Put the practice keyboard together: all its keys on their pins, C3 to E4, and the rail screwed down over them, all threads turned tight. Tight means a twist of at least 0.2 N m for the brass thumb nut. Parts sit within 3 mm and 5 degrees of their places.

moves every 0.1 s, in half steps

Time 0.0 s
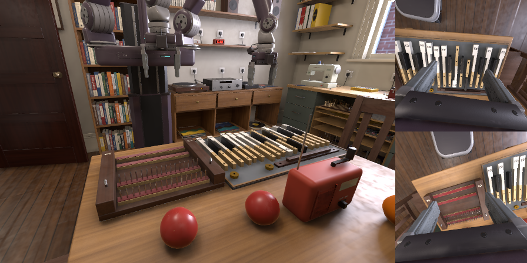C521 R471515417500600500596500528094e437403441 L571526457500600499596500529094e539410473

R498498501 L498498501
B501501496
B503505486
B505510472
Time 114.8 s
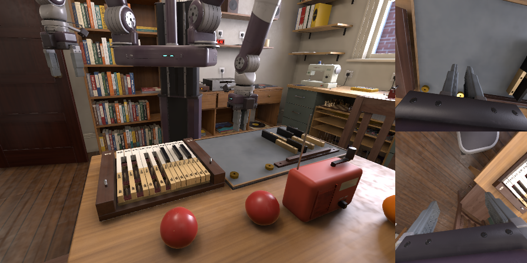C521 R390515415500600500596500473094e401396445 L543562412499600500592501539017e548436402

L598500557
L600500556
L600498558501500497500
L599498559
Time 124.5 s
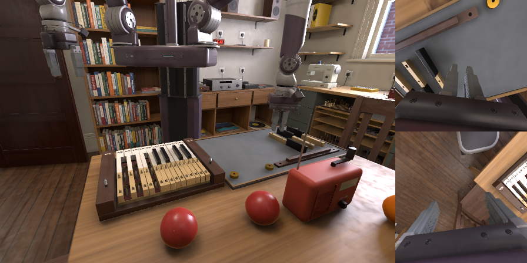C521 R390515415500600500596500473094e401397445 L579562412499600500400499508017e568436418

L598502541501428497500
L593512539501432497500
L581528534501442497500
L550546521501464497500
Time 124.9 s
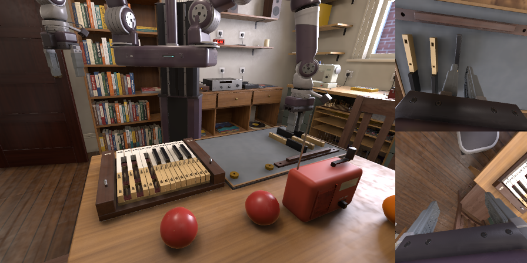C521 R390515415500600500596500473094e401397445 L598567419500600499407499464017e576442428

L519556510502486499500
L505538504
L499514503
L498500501
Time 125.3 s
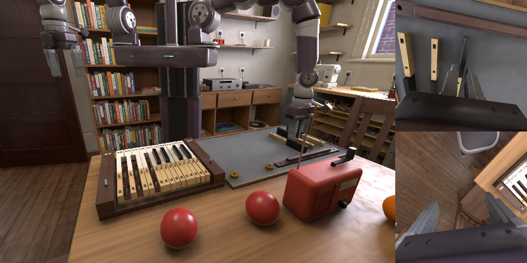C521 R390515415500600500596500473094e401397445 L599574420499600500408499461017e578451429

hold
L498498501499498498500
hold
L500508500
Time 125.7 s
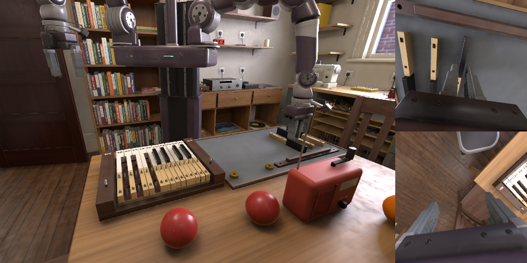C521 R390515415500600500596500473094e401397445 L599574420500600500408500460017e578451429

L500526500
L497530499500502500500
L498516501
hold
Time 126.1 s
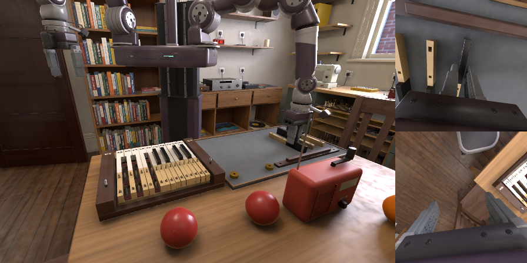C521 R390515415500600500596500473094e401397445 L599579419500600500408500461017e579456428

hold
hold
hold
L498498501500500500483
hold
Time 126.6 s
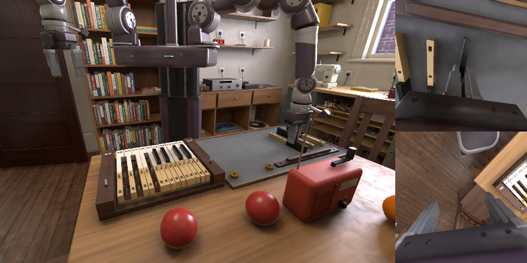C521 R390515415500600500596500473094e401397445 L599579420500600500408500461010e579455428

hold
hold
L498492501
L500466500
L500434500
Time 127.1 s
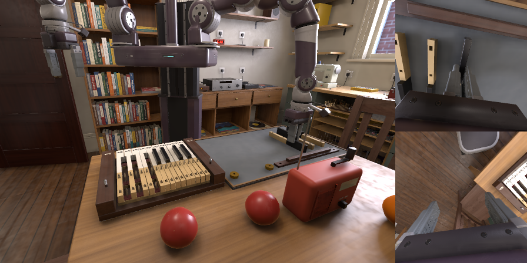C521 R390515415500600500596500473094e401397445 L599577420500600500408500461010e578453428

L496414502
L488410499500506500500
L459430487501526502500
L428456475501548502500
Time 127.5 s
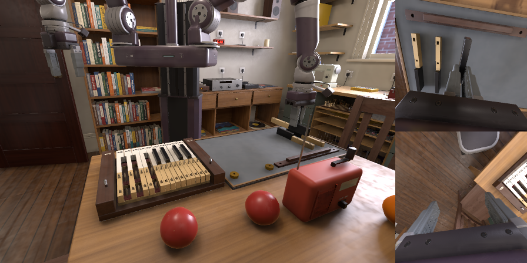C521 R390515415500600500596500473094e401397445 L597560419501600499406501465010e574436428

L407480465501560502500
L397492464501566502500
L396498462499568503500
L395500463499570503500
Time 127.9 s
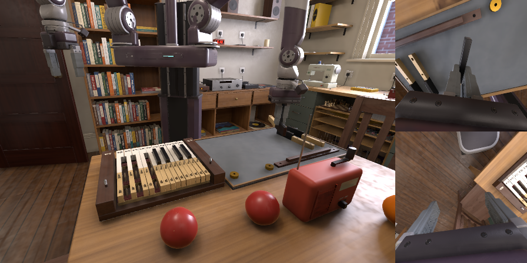C521 R390515415500600500596500473094e401397445 L578556412501600500400501509010e564431418

L394500465499570503500
L394500465500568500500
L393500468500568500500
Re501500502 L393500468501568502500e429500433
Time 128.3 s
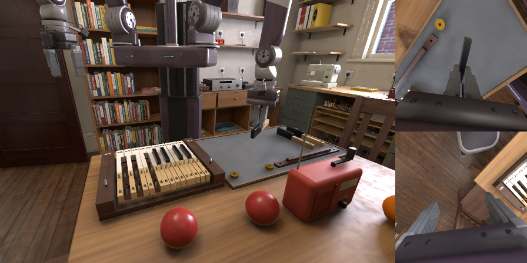C521 R390515415500600500596500473094e401397445 L556557403501600500417501556010e551430406

L396500465499568503500
L396500466499570503500
L396500466498570501500
L398500465498570501500
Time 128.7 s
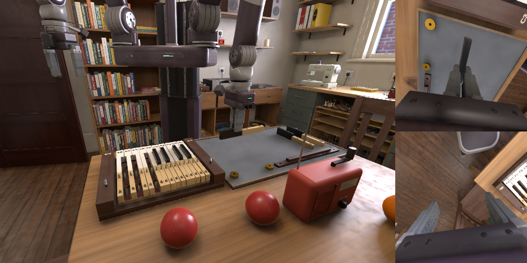C521 R390515415500600500596500473094e402397446 L532557395501600500460500592010e532430394

L398500465499568503500
L398500465501568502500
L398500465501570502500
L398500465499570503500
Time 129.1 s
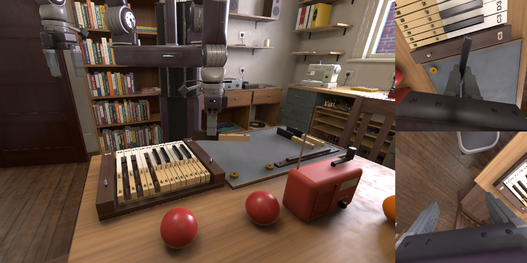C521 R390515415500600500596500473094e402397446 L510557387501600500510499600010e509430388

L399500463499568503500
L399500463501568502500
Re498500496 L399500463500570500500e420510515
L402500464498570501500e424512515
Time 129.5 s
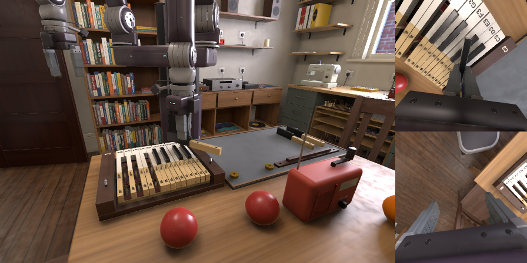C521 R389515415500600500596500473094e402397446 L488557378501600500557499582010e491432390

L400500464498568501500e429512510
L401502466500566500500e436518507
Re500502500 L417514471500556500500e448530505
L440526480499540503500
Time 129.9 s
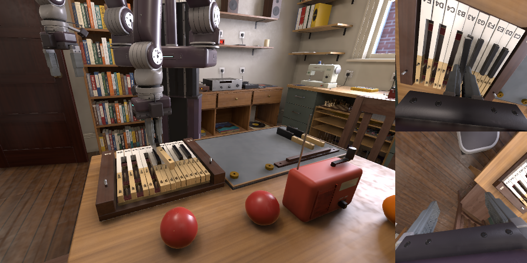C521 R389515415500600500596500473094e402397446 L468559371501600500588499548010e477436392

L468520490497522504500
hold
hold
hold
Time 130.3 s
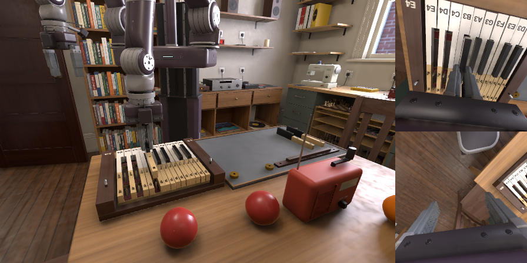C521 R389515415500600500596500473094e402397446 L464561370500600499592501540010e475439392

L503508501
L503518501
L503522501
L501520502
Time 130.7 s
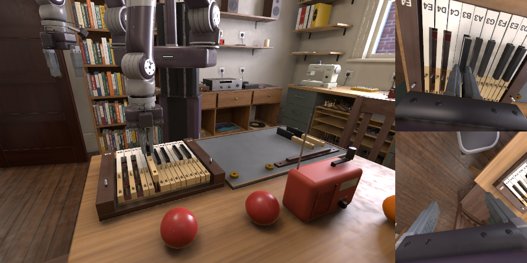C521 R389515415500600500596500473094e402397446 L464564370500600499592500540010e475442391

L502522504
L501524502
L501528502
L501528502
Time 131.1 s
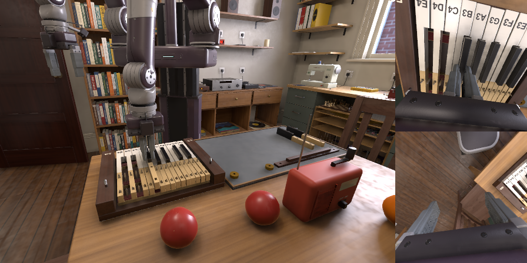C521 R389515415500600500596500473094e402397446 L464570370500600499592500540010e474447390

L501518502
hold
hold
L501500502500500500510
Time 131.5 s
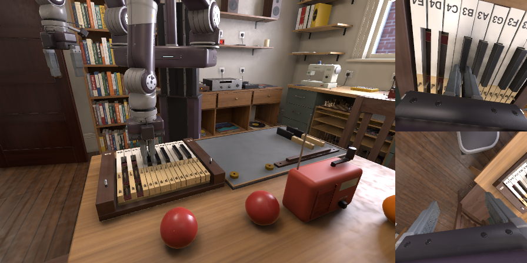C521 R389515415500600500596500473094e402397446 L464573370500600499592501540010e474449389

L501500502500500500507
hold
hold
L501492502
